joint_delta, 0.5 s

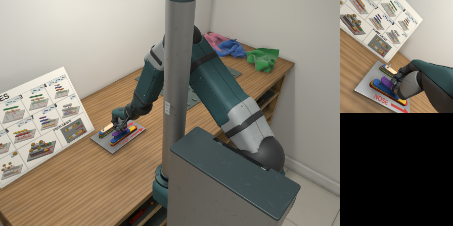R joints -84 49 107 -17 2, 105 585 70, -1 7 -100, 13 99 7, 0, tips 14 42 121, 23 59 125, 6 53 121. Torso joints 720. Base. Camera -465 -149 924, 59 49 -64, 66 -75 3

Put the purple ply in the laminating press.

R497499503498499500t503511496i499492497m499500500 B500500500
